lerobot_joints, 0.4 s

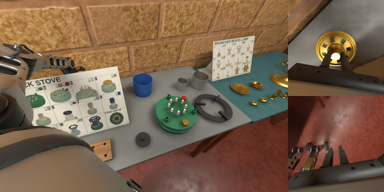R joints 98 91 -112 117 -97 77 18, 323 -413 132, 0 0 -100, 15 -99 0, 19. L joints 76 72 -122 43 121 -61 -36, 327 668 26, -6 0 -100, 1 -100 0, 28. Torso joints 440. Base. Head 32 46. Camera 108 42 534, 59 36 -72, 52 -85 0
{"right_j1.pos": 97.8, "right_j2.pos": 91.1, "right_j3.pos": -112.4, "right_j4.pos": 116.6, "right_j5.pos": -96.7, "right_j6.pos": 77.0, "right_j7.pos": 17.6, "right_grip.pos": 17, "left_j1.pos": 76.3, "left_j2.pos": 71.9, "left_j3.pos": -121.9, "left_j4.pos": 42.5, "left_j5.pos": 120.8, "left_j6.pos": -60.7, "left_j7.pos": -36.2, "left_grip.pos": 26, "t1.pos": 440.2, "forward.pos": 0.0, "left.pos": 0.0, "turn_left.pos": 0.0, "pan.pos": 31.6, "tilt.pos": 46.2}

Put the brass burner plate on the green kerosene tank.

{"right_j1.pos": 97.7, "right_j2.pos": 91.3, "right_j3.pos": -112.4, "right_j4.pos": 116.6, "right_j5.pos": -96.7, "right_j6.pos": 77.0, "right_j7.pos": 17.5, "right_grip.pos": 17, "left_j1.pos": 79.9, "left_j2.pos": 74.0, "left_j3.pos": -122.0, "left_j4.pos": 45.6, "left_j5.pos": 117.5, "left_j6.pos": -62.2, "left_j7.pos": -34.3, "left_grip.pos": 16, "t1.pos": 440.3, "forward.pos": 0.0, "left.pos": 0.0, "turn_left.pos": 0.0, "pan.pos": 31.6, "tilt.pos": 46.2}
